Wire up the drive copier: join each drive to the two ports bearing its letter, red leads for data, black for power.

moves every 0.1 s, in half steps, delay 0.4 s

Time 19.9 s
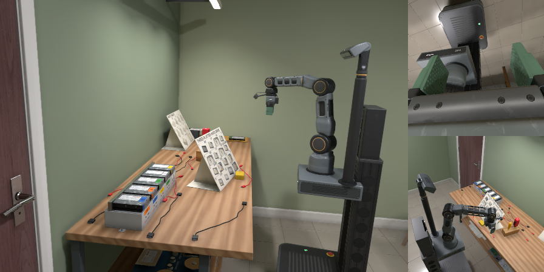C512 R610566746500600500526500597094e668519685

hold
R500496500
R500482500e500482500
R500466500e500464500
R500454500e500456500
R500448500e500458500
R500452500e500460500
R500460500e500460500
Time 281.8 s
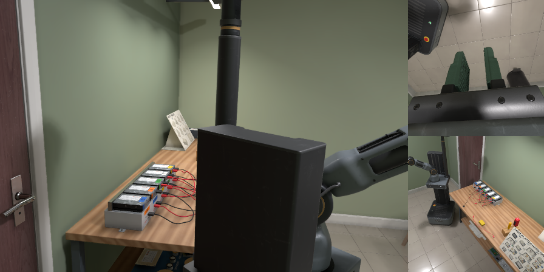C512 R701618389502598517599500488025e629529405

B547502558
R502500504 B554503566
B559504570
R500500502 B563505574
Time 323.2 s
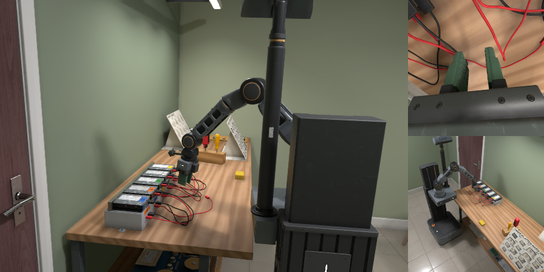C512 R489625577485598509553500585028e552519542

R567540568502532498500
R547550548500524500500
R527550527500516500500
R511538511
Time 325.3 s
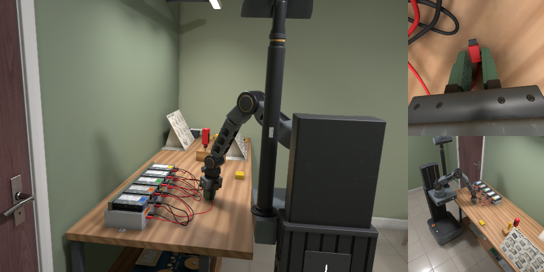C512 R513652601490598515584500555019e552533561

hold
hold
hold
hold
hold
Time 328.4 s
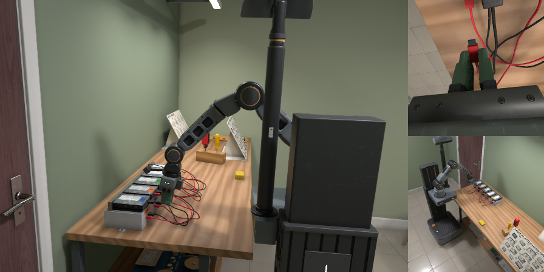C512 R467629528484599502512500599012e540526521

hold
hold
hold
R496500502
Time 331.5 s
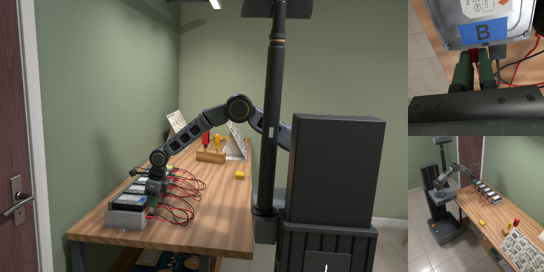C512 R456631529483598502512500599012e535534521

hold
hold
R502500502
hold
R502490500
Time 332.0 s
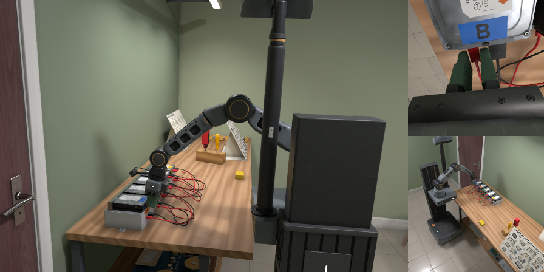C512 R457631529483599502511499599022e534534521

R506478499500500500529
R518458498
R532442500
R551432516500500498500
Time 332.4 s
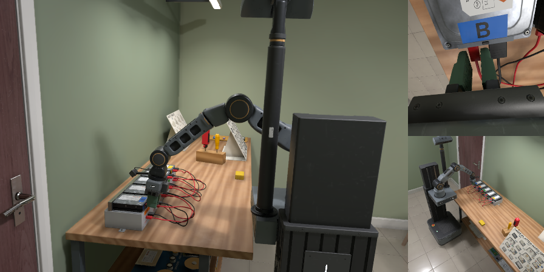C512 R457630529484599502512499599017e535533521

R564430537499502494500
R570432556499502494500
R569438568499500494500
R568440574499500492500
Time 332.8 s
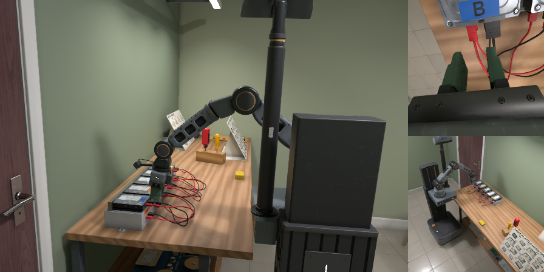C512 R464619530484599503511499599040e542523522

R568440576499500490500
R568440576499500490500
R568442576499502492500
R568442576499502492500
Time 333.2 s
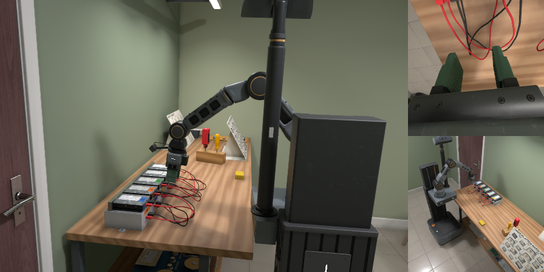C512 R479605544488599502512500599046e556512527

R568440576499500492500
R568440574499500492500
R564442572499500492500
R555450565
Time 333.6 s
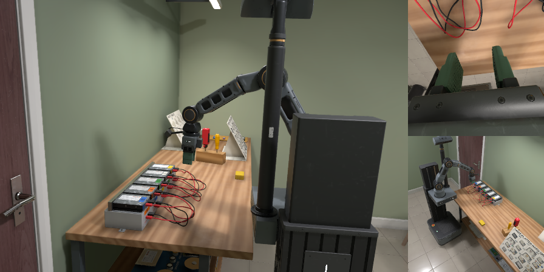C512 R494592561494600501513500599046e567506530

R544460551500500496500
R532472536
R520484522
R507494511
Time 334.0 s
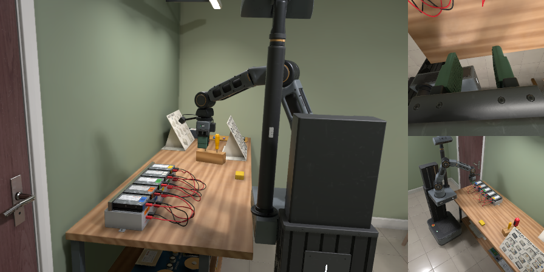C512 R507579576499600500513500599046e575503533

hold
R500500500
hold
hold
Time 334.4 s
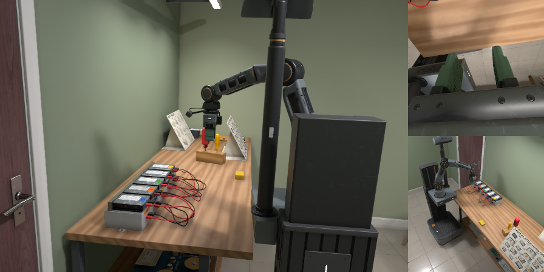C512 R512575581500600500513500599046e578502533

B503500499
B509500497
B516500494
B522500492
B528500490
B534500488
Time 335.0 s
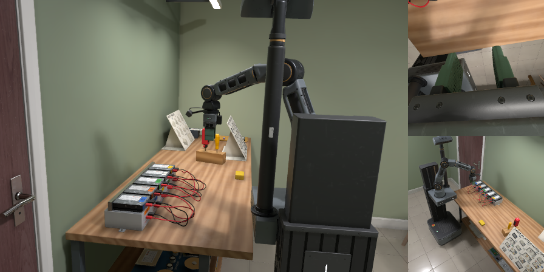C512 R512575582500600500513500599046e578502535

B540499486
B546499484
B550499484
B555499484
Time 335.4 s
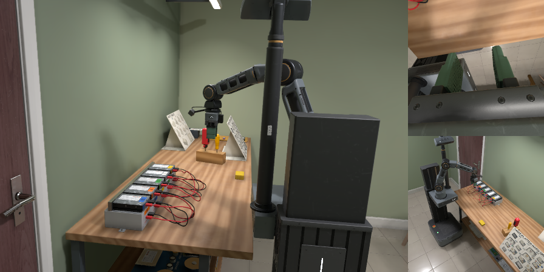C512 R515575594500600500515500599046e580502547

B559499482
B562499480
R502500500 B565499479
B568499478
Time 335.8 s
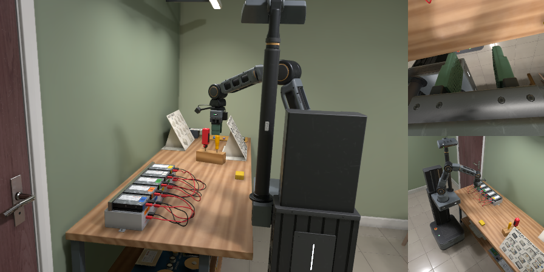C512 R522575619500600500520500598046e585502570

B570498477
B571498476
B573498478
B573499479
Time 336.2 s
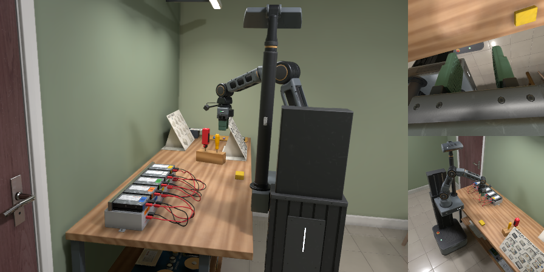C512 R533575651500600500526500597046e593502599

B572498478
B571498477
B569498478
B567499480
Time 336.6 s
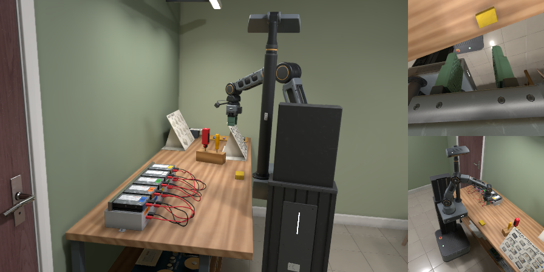C512 R548575687500600500533500594046e604502631

B564499480
B561499480
B558499480
B554499483
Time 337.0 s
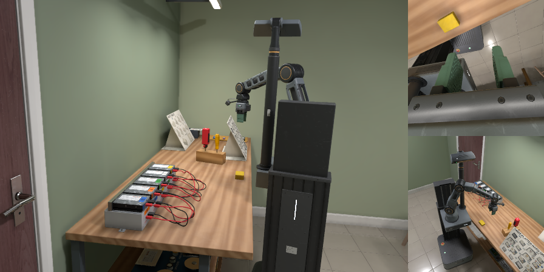C512 R565575722500600500539500592046e617502661

B549499484
B544499486
B539499488
B533499491
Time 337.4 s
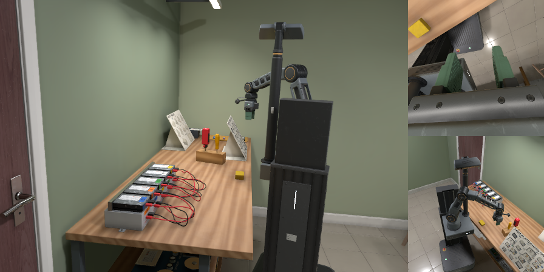C512 R582575749500600500545500589046e629502685

B527499493
B520500495
B514500496
B508500497
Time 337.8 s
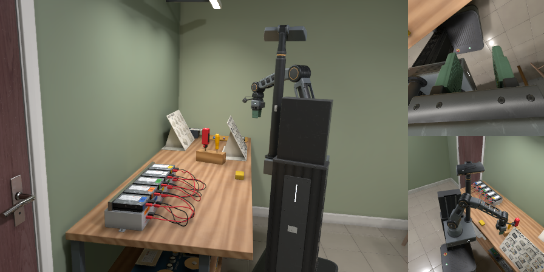C512 R595575769500600500549500587046e639502701

B503500499
B501500504
B503500511
B507500520
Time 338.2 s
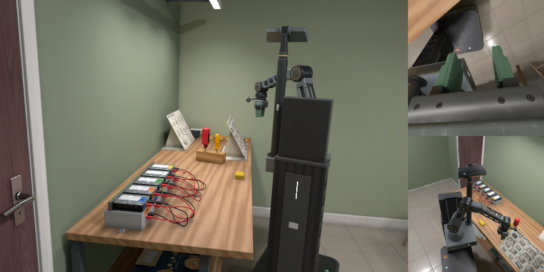C512 R600575776500600500550500587046e642502707

B509500527
R498500500 B511500534
B513500540
B515500546
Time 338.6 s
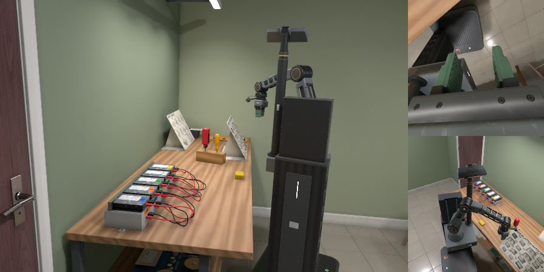C512 R598575776500600500548500588046e642502708

B517501552
B518501558
B520501563
B522501567
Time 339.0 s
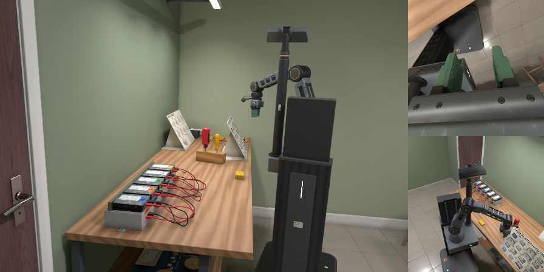C512 R589575775500600500538500592046e640502712

R500500500 B523501572
B524502576
B525502580
B526502581
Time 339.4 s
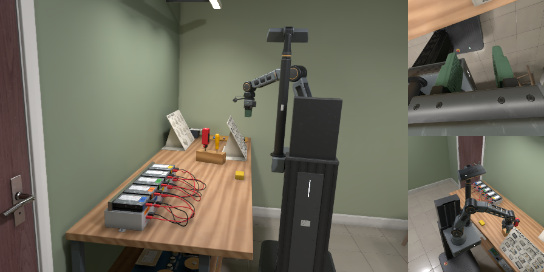C512 R575575770500600500522500598046e635502717

R500500500 B527502583
B528502585
B528503586
B528503586
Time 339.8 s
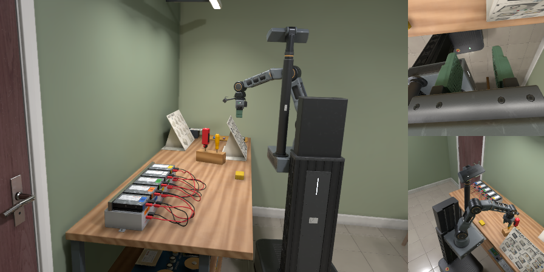C512 R558575760500600500499500600046e629502722

B527503584
B527503581
B527503580
B526503577
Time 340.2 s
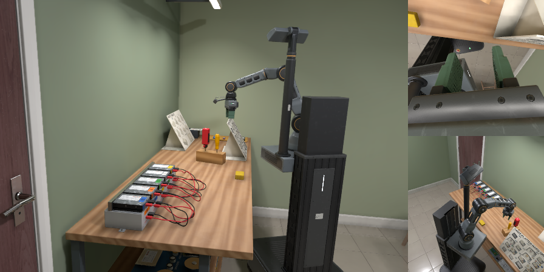C512 R542575745500600500473500596046e620502727

B525502574
B524502571
B523502568
B521502565
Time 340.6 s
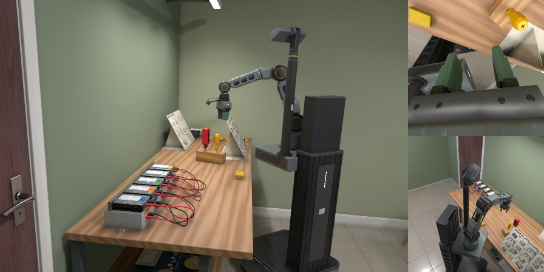C512 R531575726500600500450500587046e611502728

B520502560
B518502554
B517502549
B514502543
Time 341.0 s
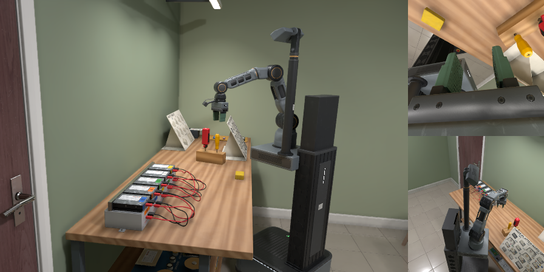C512 R525575709500600500432500574046e603502728

R500500502 B512501537
B510501531
B509501526
B506501520
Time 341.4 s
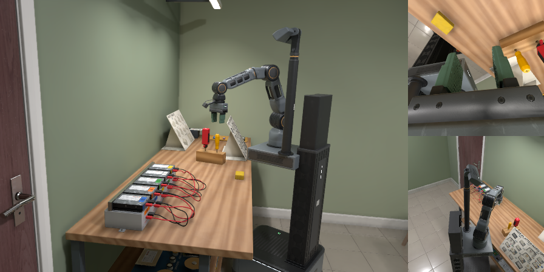C512 R523575695500600500421500562046e598502727

B503501512
R500498502 B501501506
hold
hold
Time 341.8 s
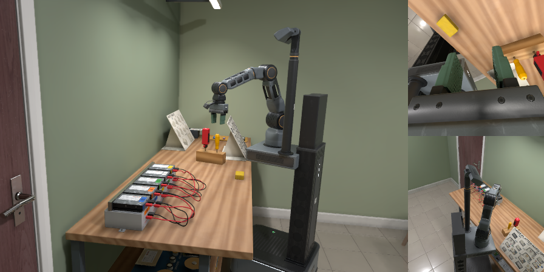C512 R523575687500600500416500554046e595502726

hold
R503500512 B500500500
R505500529
R510500551500498500500
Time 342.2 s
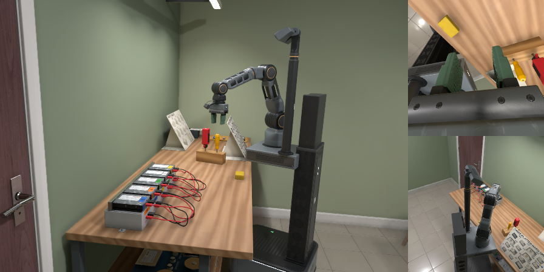C512 R523575686500600500415500553046e595502726

R516502574498496498500
R519502599498494498500
R521502615498492498500
R524502622498490496500
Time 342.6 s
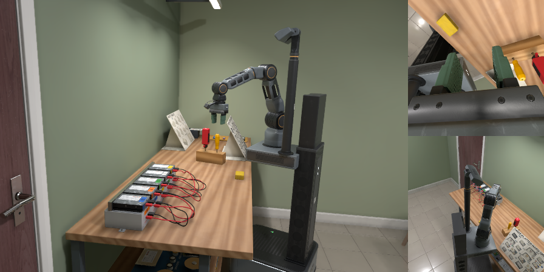C512 R524575691500600500415500553046e597501729

R524504624498488496500
R524504622498488496500
R524502622500488496500
R522502621501488494500
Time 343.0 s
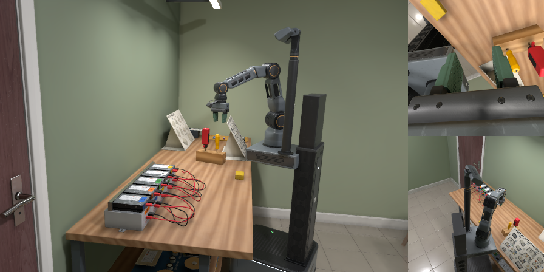C512 R528576713502600498413502548046e605498737

R524502624499486494500
R524502624499486494500
R524502624501486494500
R522504623501486494500
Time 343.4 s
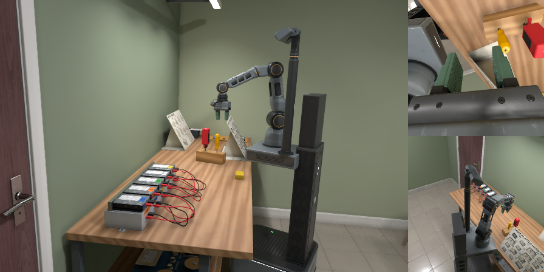C512 R533577740505600497409506540046e610497741

R522504625501486494500
R524504626501486494500
R524504626501488494500
R524502626500488496500
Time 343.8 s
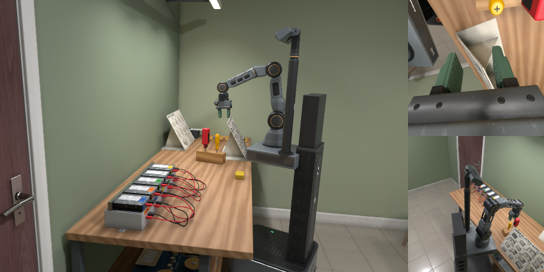C512 R539577767510599496405510531046e608497744

R522502625500488496500
R522504625501490494500
R521506619500492496500
R521516603500492496500
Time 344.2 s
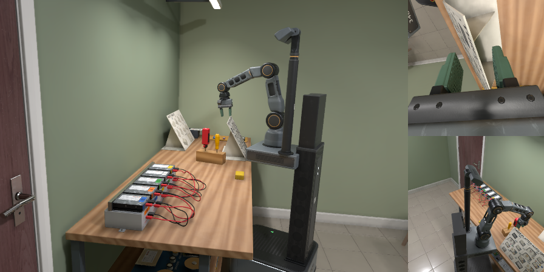C512 R544578794514599496403514521046e602499752

R515526580
R507530545
R500526516502498500500
R500516502
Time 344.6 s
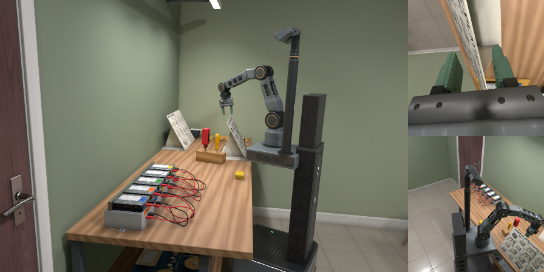C512 R549579820517599497403517514046e596504765

R498506500
hold
hold
R502504498500500496488
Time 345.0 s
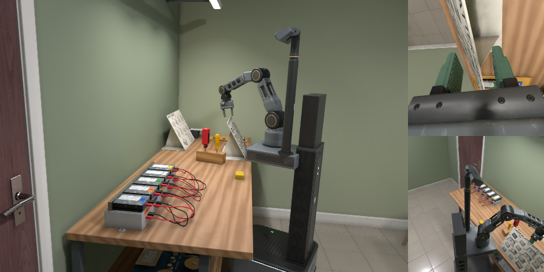C512 R550585828518598497402518512046e594507769

R504510498499500492500
R508520499498500486500
R512526499496500479500
R514530498497502472500
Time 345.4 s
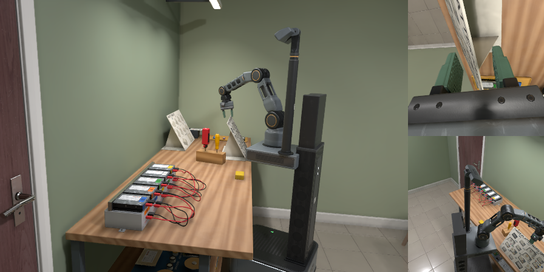C512 R550585828519598498403519512046e593507769

R515530496498500468500
R513532495495500471500
R512530497497500477500
R510522499498500486500
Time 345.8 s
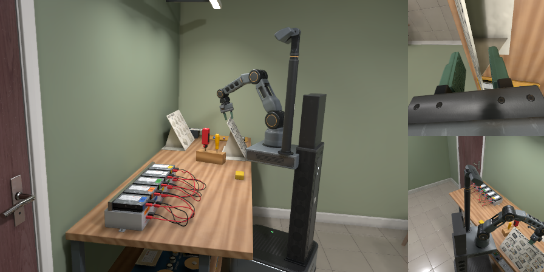C512 R553591827534594496407534512034e589510773

R506514499
R502508498
hold
hold
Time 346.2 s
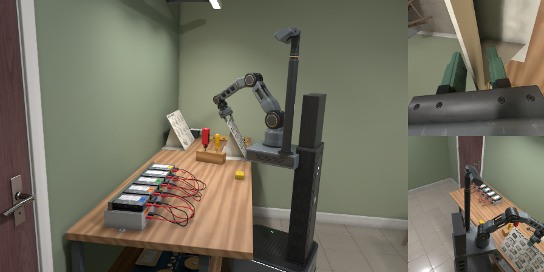C512 R555597827549587493414550511034e583515776

R500500500500500500466
hold
hold
hold
hold
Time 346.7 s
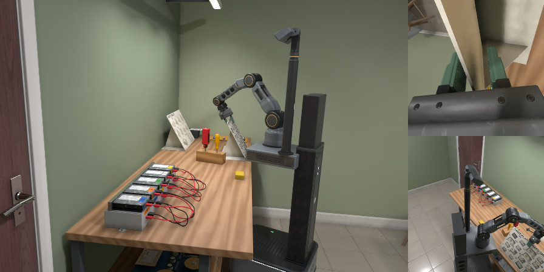C512 R556598827550587493414550511034e583515776

hold
hold
hold
hold
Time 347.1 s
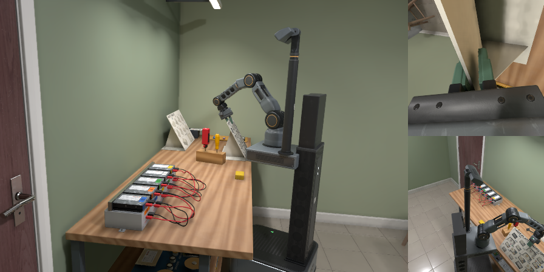C512 R556598827550587493414550511003e583515776

hold
R500494500
R500486500
R500468500
R502454498
R504438496502500500500
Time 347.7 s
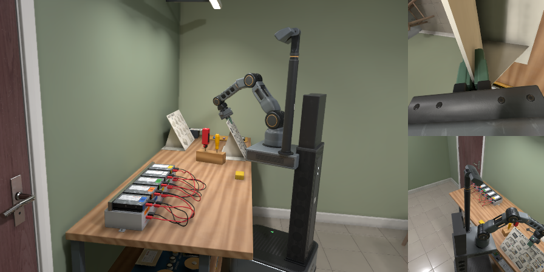C512 R556597827549587493414550511003e583515776

R509424493502502504500
R514410487501502508500
R520402486502502514500
R524396483504502519500
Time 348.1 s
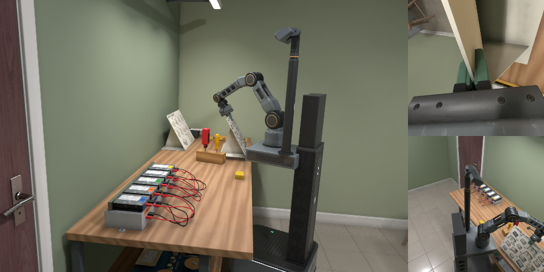C512 R556588826549587494414550511003e586512773

R525392477504502521500
R518396462504502521500
R514404445504504519500
R505418424502504514500
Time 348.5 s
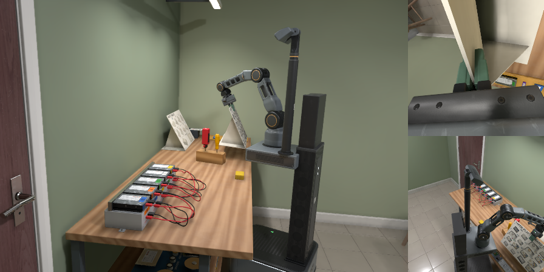C512 R560567823539592494409540513003e596504765

R494434409503502508500
R483452397502502504500
R478464391500504502500
R476474391500504502500
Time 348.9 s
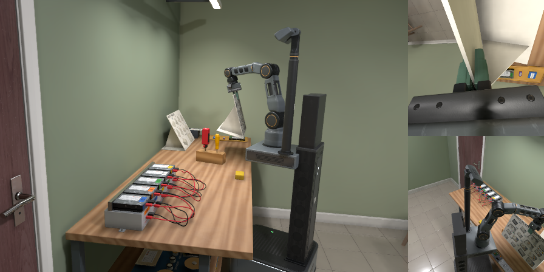C512 R563546811525597495405525517003e609498752

R472480388500504502500
R471486386498504500500
R468490388498504500500
R466494388
